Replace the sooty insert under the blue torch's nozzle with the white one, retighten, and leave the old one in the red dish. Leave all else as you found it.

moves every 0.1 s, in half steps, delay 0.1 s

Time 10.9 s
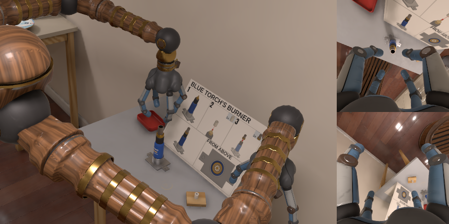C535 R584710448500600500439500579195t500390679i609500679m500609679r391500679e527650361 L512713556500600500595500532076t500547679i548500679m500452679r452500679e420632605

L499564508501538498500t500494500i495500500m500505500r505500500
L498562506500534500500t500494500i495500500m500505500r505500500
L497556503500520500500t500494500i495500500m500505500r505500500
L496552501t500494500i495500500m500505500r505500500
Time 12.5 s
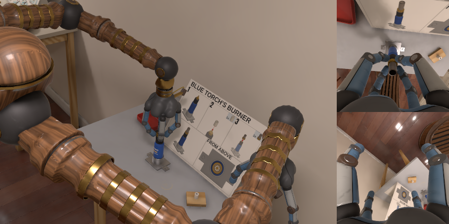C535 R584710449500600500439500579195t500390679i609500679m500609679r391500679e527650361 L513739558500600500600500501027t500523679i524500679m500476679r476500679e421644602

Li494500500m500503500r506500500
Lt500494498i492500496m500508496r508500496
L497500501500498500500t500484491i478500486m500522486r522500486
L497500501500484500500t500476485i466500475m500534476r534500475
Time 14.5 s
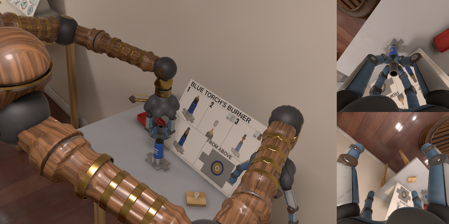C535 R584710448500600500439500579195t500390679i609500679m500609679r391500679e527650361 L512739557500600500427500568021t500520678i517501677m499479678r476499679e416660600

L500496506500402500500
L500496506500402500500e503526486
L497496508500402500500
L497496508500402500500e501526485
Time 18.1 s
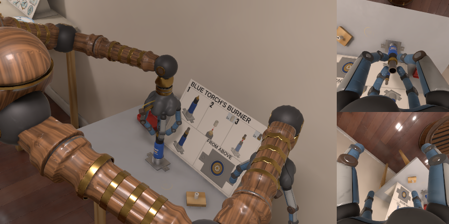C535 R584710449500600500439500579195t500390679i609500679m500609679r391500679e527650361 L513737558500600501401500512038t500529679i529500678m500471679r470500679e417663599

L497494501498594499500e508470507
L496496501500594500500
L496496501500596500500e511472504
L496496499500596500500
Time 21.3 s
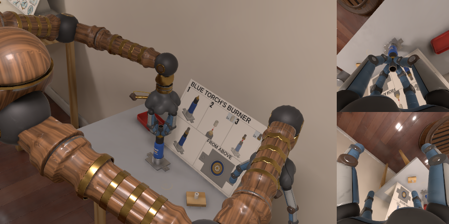C535 R584710449500600500439500579195t500390679i609500679m500609679r391500679e527650361 L513735558500600500422500563014t500517679i517500678m500483679r483500679e417658600

L497498501500406500500
L497498501500406500500m499530481e504524487
L497498501500402500500
L497498501500400500500
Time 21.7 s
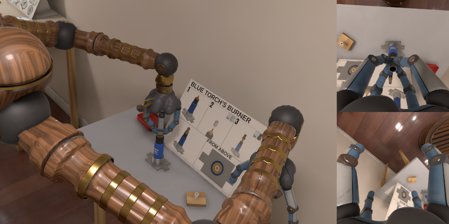C535 R584710449500600500439500579195t500390679i609500679m500609679r391500679e527650361 L513735558500600500400500495014t500517679i517500678m500483679r483500679e416664599

L496498501500400500500e501528484
L496498501500400500500
L497498501500402500500
L496498501500402500500i473499482m498529482r529502481e503532480
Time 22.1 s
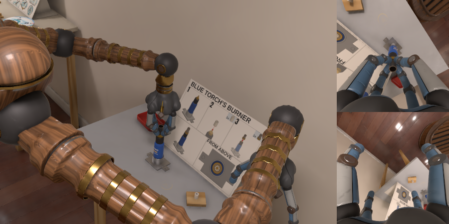C535 R584710449500600500439500579195t500390679i609500679m500609679r391500679e527650361 L513735558500600500439500421014t500517679i517500678m500483679r483500679e415674594

L496498501500400500500
L497498501500400500500e503530478
L496498499500400500500
L496498499501400498500e503532473
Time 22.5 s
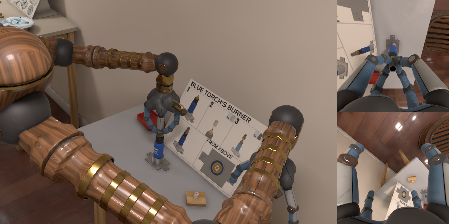C535 R584710449500600500439500579195t500390679i609500679m500609679r391500679e527650361 L513735558500600500510500400014t500517679i517500678m499483679r483500679e414681589

L496498501501400498500t500486492i482499489m499519489r520501488
L496498501500400500500t500497499i496500498m500505498r505500498e504532470
L496498499500408500500t500501500i501500500m500499500r499500500
L498500499500444500500t500501500i501500500m500499500r499500500
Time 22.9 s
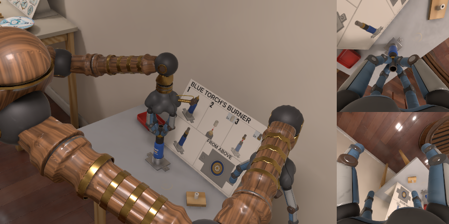C535 R584710449500600500439500579195t500390679i609500679m500609679r391500679e527650361 L513735558500600500570500428015t500518680i518500679m499483679r482501679e414687585

Lt500501499i501500499m500499499r499500499
Lt500502499i502500499m499498499r498501499
Lt500507499i507499499m499493499r493501499
Lt500507500i507499501m500491500r493500500
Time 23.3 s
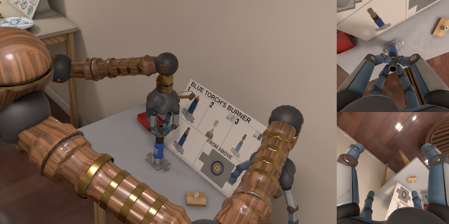C535 R584710449500600500439500579195t500390679i609500679m500609679r391500679e527650361 L513735558500600500585500448020t500520679i520500678m500481679r480500679e414690582

Lt500504500i504500501m501495500r496500500
hold
L498496499t500499500
hold
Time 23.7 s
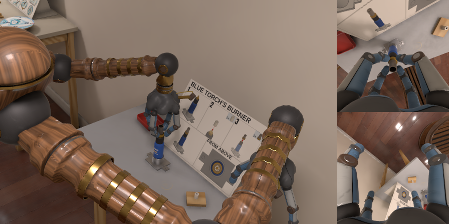C535 R584710449500600500439500579195t500390679i609500679m500609679r391500679e527650361 L513735558500600500585500447033t500526679i526500679m500474679r474500679e414689582

hold
L496500501501506498500
L496498501501544498500e504478518
L496498501500584500500
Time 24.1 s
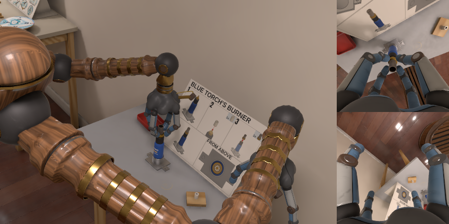C535 R584710449500600500439500579195t500390679i609500679m500609679r391500679e527650361 L513735558501600500582500442032t500526679i526500679m500474679r474500678e414688584

L497496501500598500500e508460528
L498498499500600500500
L497496501500600500500e508460526
L496498501500600500500
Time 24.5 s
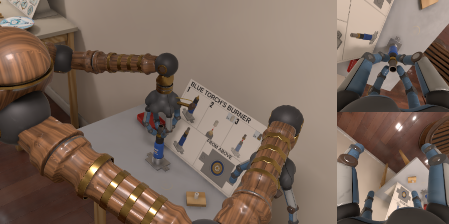C535 R584710449500600500439500579195t500390679i609500679m500609679r391500679e527650361 L513735558500600501530501405032t500526679i526500679m500474679r474500678e414682589

L496496501498598499500e508462522
L498496499497598501500
L497496501500598500500
L496498501500600500500e508464515
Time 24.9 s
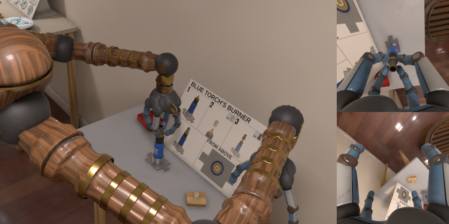C535 R584710449500600500439500579195t500390679i609500679m500609679r391500679e527650361 L513735558500600500456500410032t500526679i526500679m500474679r474500678e415674594

L497498501500600500500
L497498501500598500500e511464512
L496498499499598502500
L497496501500596500500
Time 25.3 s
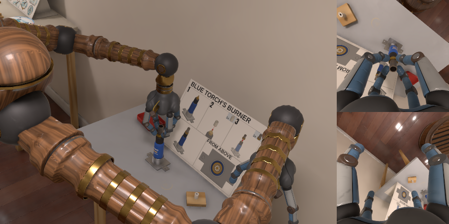C535 R584710449500600500439500579195t500390679i609500679m500609679r391500679e527650361 L513735558500600501403501474032t500526679i526500679m500474679r474501678e416665598

L496498501498596499500e508470509
L496498501500596500500
L497496501500594500500
L498498499500594500500e511474504
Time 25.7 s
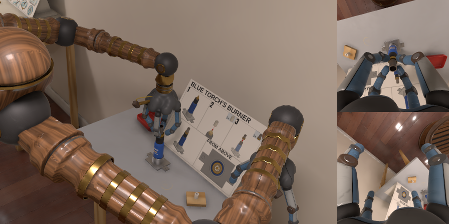C535 R584710449500600500439500579195t500390679i609500679m500609679r391500679e527650361 L513735558500600501407500537032t500526679i526500679m500474679r474501678e417660600

L497498501500594500500
L496496501500594500500
L496496501500594500500e510476501
L498498499500594500500
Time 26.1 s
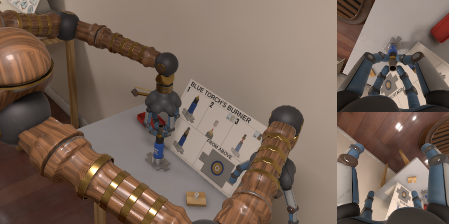C535 R584710449500600500439500579195t500390679i609500679m500609679r391500679e527650361 L513735558500600500463500593032t500526679i526500679m500474679r474501678e418653602

L498498499500594500500
L496498501500596500500e513476500
L496498501500596500500
L496498499500594500500
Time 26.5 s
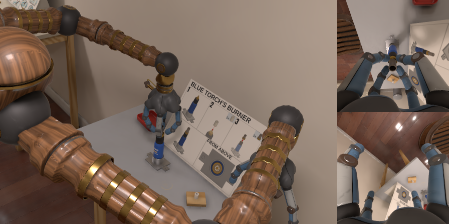C535 R584710449500600500439500579195t500390679i609500679m500609679r391500679e527650361 L513735558500600500535500594032t500526679i526500679m500474679r474501678e419648602

L496498499500594500500t500496500i497500500m500503500r503499500e509482499
L497498501500594500500t500495500i495500500m500505500r504499500
L497498501500594500500t500495500i495500500m500505500r504500500e509480499
L498498499500594500500t500495500i495500500m500505500r505500500e511468499
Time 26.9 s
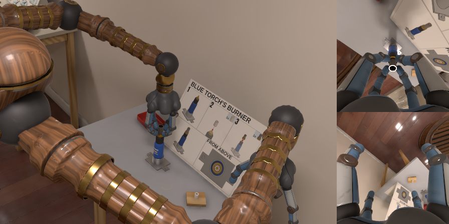C535 R584710449500600500439500579195t500390679i609500679m500609679r391500679e527650361 L513735558500600500588500547025t500521679i522500679m500477679r477500679e421644603

L497496501500594500500t500495500i495500500m500505500r505500500e511470498
Lt500494500i494500500m500505500r505500500e509476497
L496498501498474499500t500499499i500500499m500501499r505500500e507486498
L496498501499420497500t500492495i489500493m500512493r510500494
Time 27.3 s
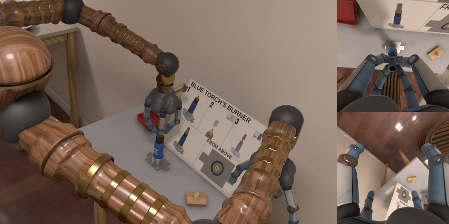C535 R584710449500600500439500579195t500390679i609500679m500609679r391500679e527650361 L513734558500600500600500502018t500517680i519500680m500480680r481500680e422637603

L496500501500406500500t500485490i478499486m500522486r520500487
L496498501500404500500t500479487i470499481m499530481r527501481e504514495
L496496499500404500500m499529482
L496496499500404500500i472498482
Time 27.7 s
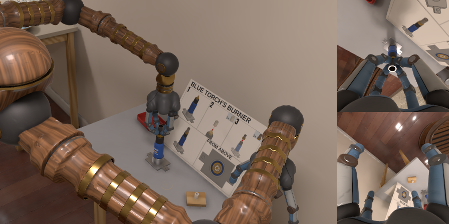C535 R584710449500600500439500579195t500390679i609500679m500609679r391500679e527650361 L513735558500600500580500560015t500516678i518501678m500481678r483500678e421640603

L496496499500404500500r526500483e501512496
L496496499500406500500i472497482
L496496499500406500500
L496496499500404500500e499518496
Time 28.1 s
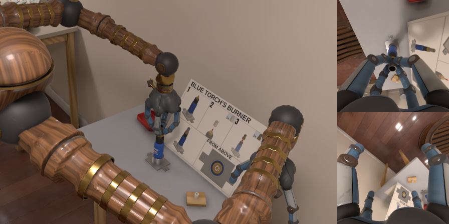C535 R584710449500600500439500579195t500390679i609500679m500609679r391500679e527650361 L513735558500600500511500599015t500516678i517501678m500482678r483500678e420644603

L496496499500404500500
L497496497500406500500e502516494
L499496497501406498500
L499496497501404498500e500520494
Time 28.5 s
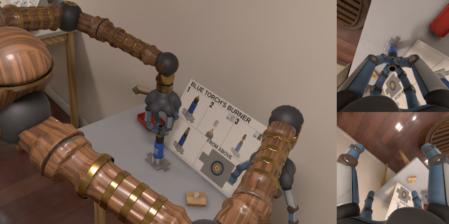C535 R584710449500600500439500579195t500390679i609500679m500609679r391500679e527650361 L513735558500600500442500581015t500516678i517501678m500482678r483500678e419648602

L499496497498404499500
L498496499498406499500e500520494
L498496499500406500500
L499496497500404500500e503520492
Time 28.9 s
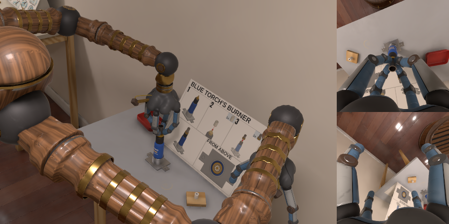C535 R584710449500600500439500579195t500390679i609500679m500609679r391500679e527650361 L513735558500600500405500531015t500516678i517501678m500482678r483500678e418651602

L498496499501404498500
L500496500501406498500i473496483m500528482e501526490
L500496500500406500500e501522490
L500496500500404500500
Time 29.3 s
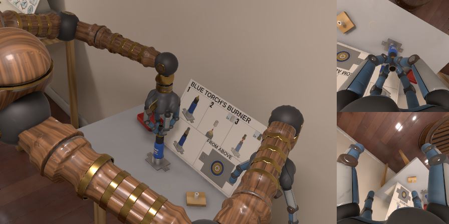C535 R584710449500600500439500579195t500390679i609500679m500609679r391500679e527650361 L513735558500600500412500452015t500516678i517501678m500482678r483501678e418657600

L500496500501404498500e499526489
L500496500501404498500
L499496502501404498500e499526489
L497496501501406498500
